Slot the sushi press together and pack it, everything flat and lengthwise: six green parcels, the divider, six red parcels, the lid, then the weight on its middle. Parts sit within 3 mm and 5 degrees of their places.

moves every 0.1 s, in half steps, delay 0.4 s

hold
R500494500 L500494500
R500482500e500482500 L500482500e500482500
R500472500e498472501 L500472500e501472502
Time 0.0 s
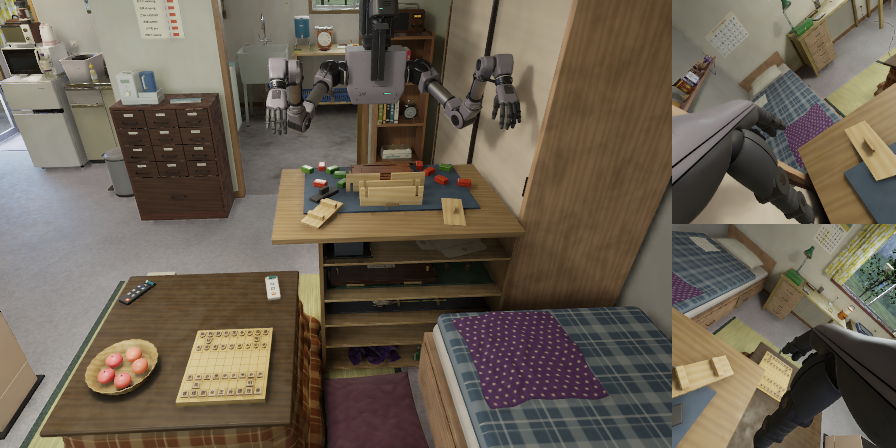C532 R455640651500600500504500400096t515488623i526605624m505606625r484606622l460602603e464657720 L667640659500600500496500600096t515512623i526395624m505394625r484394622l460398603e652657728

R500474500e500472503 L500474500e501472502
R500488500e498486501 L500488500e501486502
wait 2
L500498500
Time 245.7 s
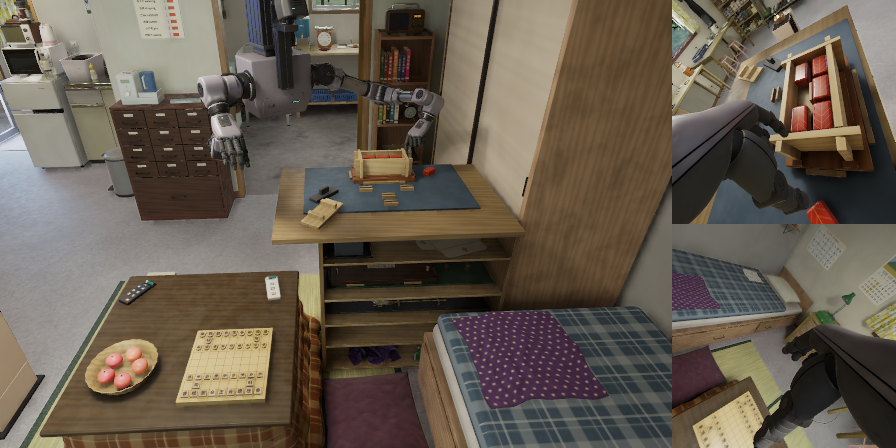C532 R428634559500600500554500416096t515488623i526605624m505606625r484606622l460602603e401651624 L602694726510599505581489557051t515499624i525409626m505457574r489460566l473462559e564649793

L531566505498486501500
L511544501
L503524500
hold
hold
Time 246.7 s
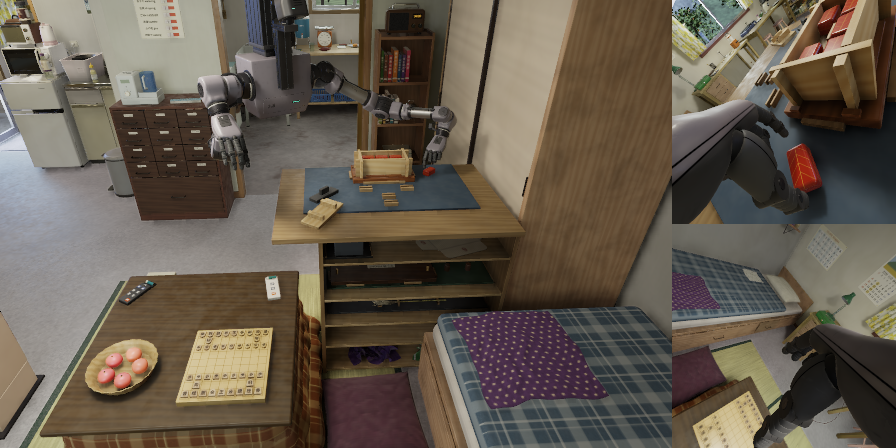C532 R428634559500600500554500416096t515488623i526605624m505606625r484606622l460602603e401651624 L621715729500600500562500579051t515499624i525409626m505457574r489460566l473462559e564659774

L501510502t500495500i500505500
Li500505500
Lt500496500i500505500
Lt500500501i500501500
Lt501495500i500505500m500500498r500500498l500500499
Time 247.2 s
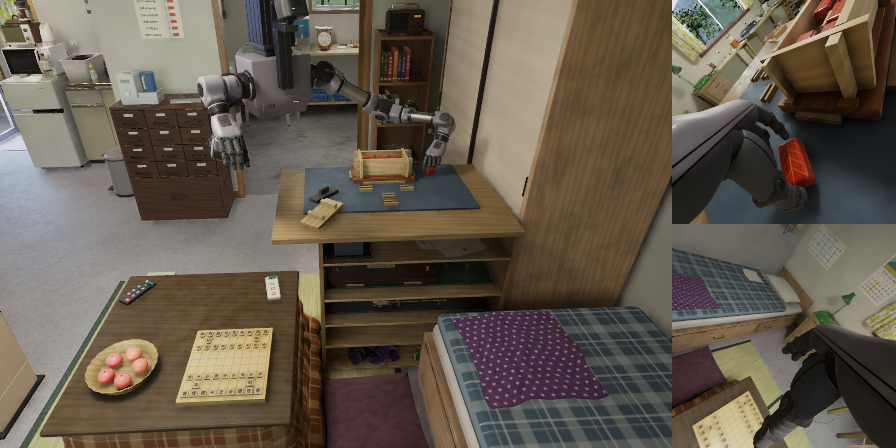C532 R428634559500600500554500416096t515488623i526605624m505606625r484606622l460602603e401651624 L621722730500600499562501579043t515494624i524414626m505457574r489460566l473462559e564661770

Lm500500497r500500497l500500497
Lm500500497r500500497
Lt500495500i500505500m500500497r500500497
Lt500495500i500506500m500500497r500500497l500500498
Lm500500497
hold
Lt501494499i500505499m500500497r500499499l500499498
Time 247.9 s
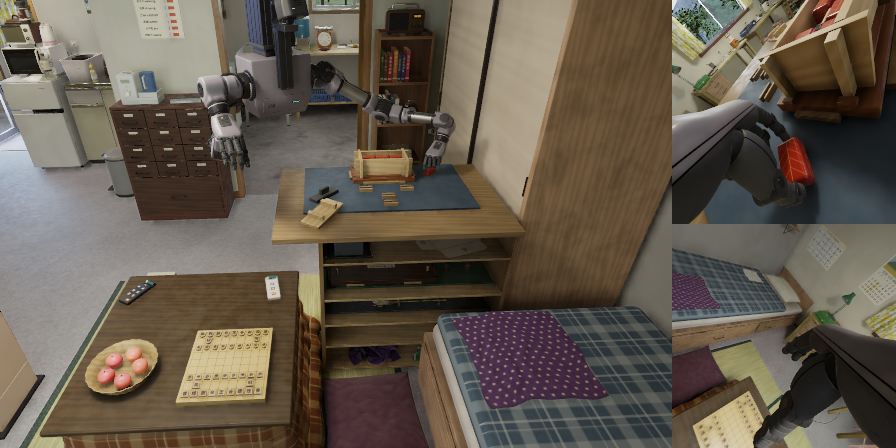C532 R428634559500600500554500416096t515488623i526605624m505606625r484606622l460602603e401651624 L621722730500600500562500579038t515490625i524418626m505456572r489460564l473462557e564661770

L500496500
L499482498
L499460498500502500500
L493430498500504500500
L482408497500506500500
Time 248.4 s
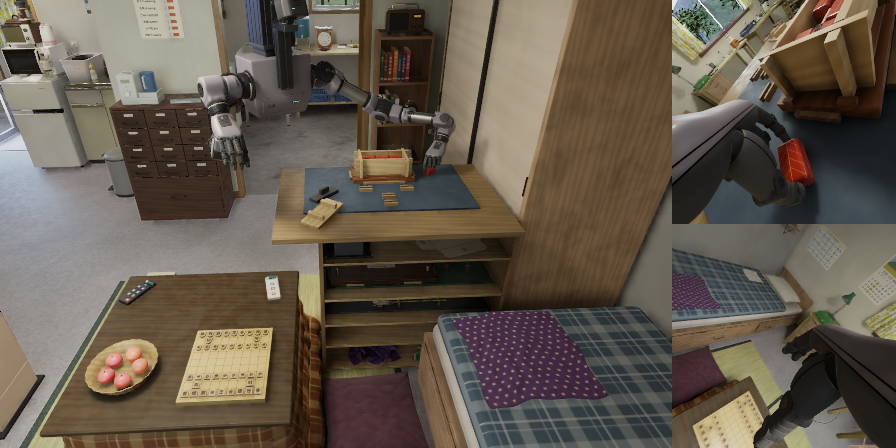C532 R428634559500600500554500416096t515488623i526605624m505606625r484606622l460602603e401651624 L621722730500600500562500579036t515489624i523420626m505456567r489459560l473462554e564661770

L463404497500514500500t500494500i500506500r500499499
L444406492500520500500
L423422489500526503500
L407440487500532503500
L396462486500536503500
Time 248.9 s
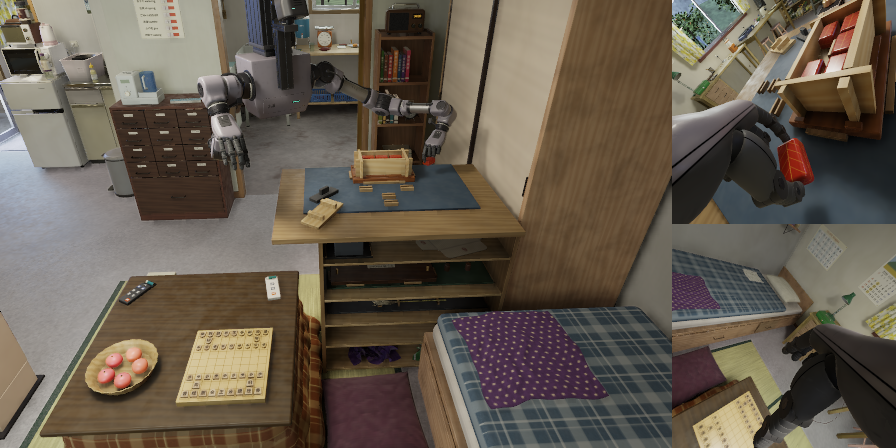C532 R428634559500600500554500416096t515488623i526605624m505606625r484606622l460602603e401651624 L618706729501600500565500576035t515488624i523420625m505456566r488459560l473461553e565657779

L391480485500538503500
L386492483498540501500
L391502485498538501500
L393510485500538503500
L398516484498536504500
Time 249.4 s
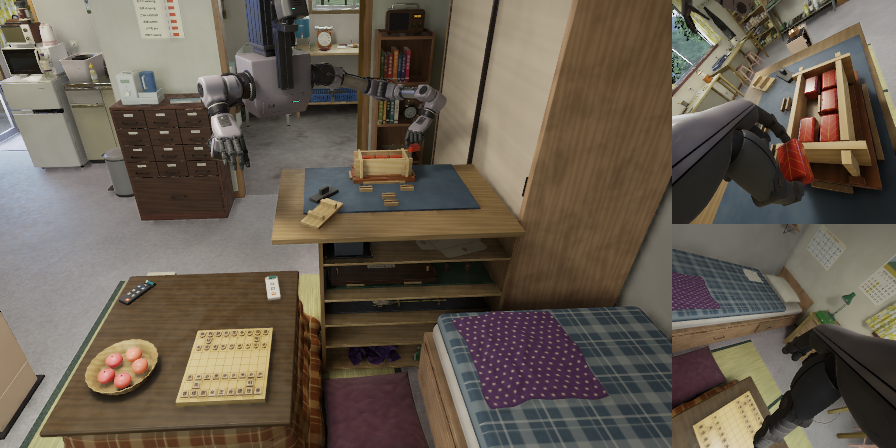C532 R428634559500600500554500416096t515488623i526605624m505606625r484606622l460602603e401651624 L595689726501600501583499555034t514488624i523421626m505456566r488458559l473461553e565644796

L422516488498528501500
L449510493500518500500t501494500i500506499
L475506495
L492502499500502503500
hold
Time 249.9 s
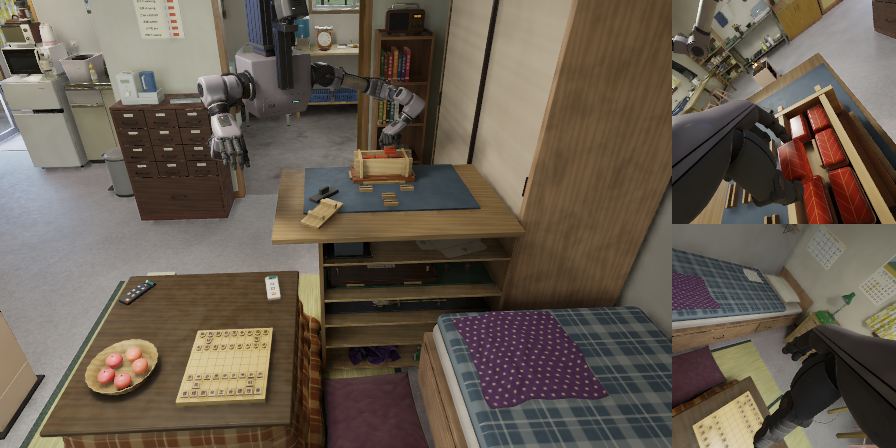C532 R428634559500600500554500416096t515488623i526605624m505606625r484606622l460602603e401651624 L567691722500600500597500524033t515487624i523421626m505456566r488458559l473461553e564644799

hold
L502510499
L500520500
L499534498
L500542500
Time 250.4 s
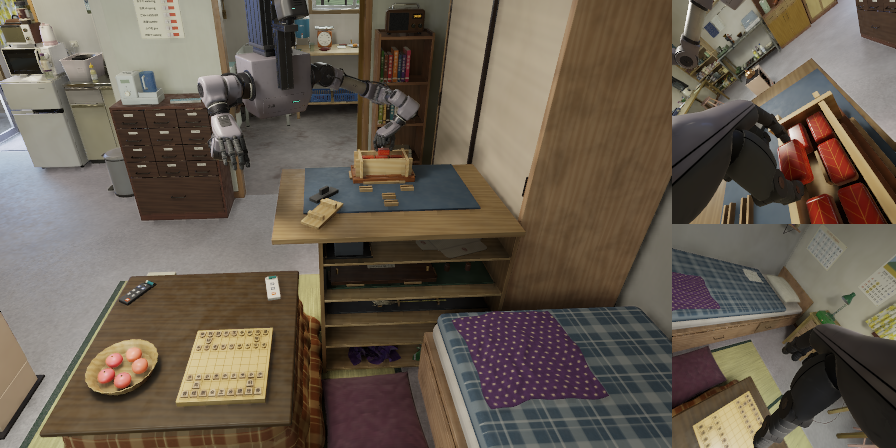C532 R428634559500600500554500416096t515488623i526605624m505606625r484606622l460602603e401651624 L562692721500600500598500518033t515487624i523422625m505456566r488458559l473461553e562649798

L500540500
L500528500
L500514500
hold
hold
